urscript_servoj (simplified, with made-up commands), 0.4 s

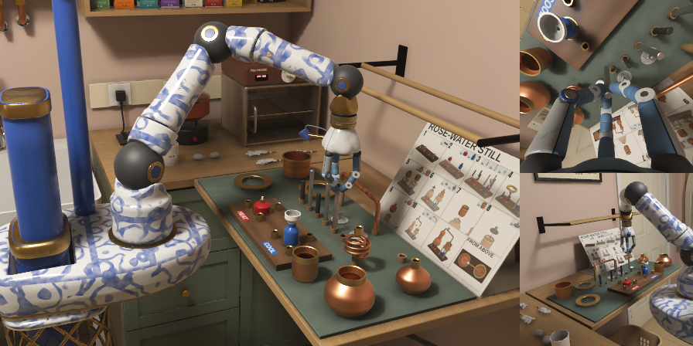R joints -33 39 -71 95 38 74 -62, 509 -117 164, 1 0 -100, 96 29 1, 6, tips 0 -9 146, 12 7 146, -9 5 146. Torso joints 540. Base. Camera -116 -1215 708, 33 86 -38, 94 -35 3
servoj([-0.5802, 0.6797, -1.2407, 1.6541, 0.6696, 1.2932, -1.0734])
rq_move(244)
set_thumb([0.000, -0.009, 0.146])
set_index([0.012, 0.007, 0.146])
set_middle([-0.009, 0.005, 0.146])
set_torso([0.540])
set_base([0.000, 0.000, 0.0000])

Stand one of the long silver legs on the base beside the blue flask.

servoj([-0.7509, 0.5266, -1.3974, 1.8495, 0.5624, 1.2490, -1.1073])
rq_move(255)
set_thumb([0.000, 0.004, 0.139])
set_index([-0.005, -0.003, 0.136])
set_middle([0.008, -0.004, 0.135])
